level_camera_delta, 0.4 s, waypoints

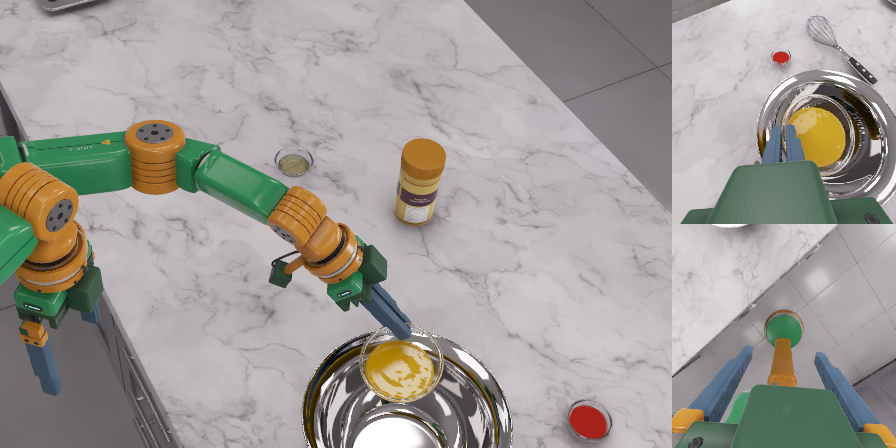R -206 879 554, 0 100 0, -27 0 -96, 80. L 161 1040 707, 62 78 -10, -6 -8 -99, 4. Camera 1227, 6 77 64, 100 -7 0

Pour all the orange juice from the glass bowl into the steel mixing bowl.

R500500500500500500500 L498501498519501490496
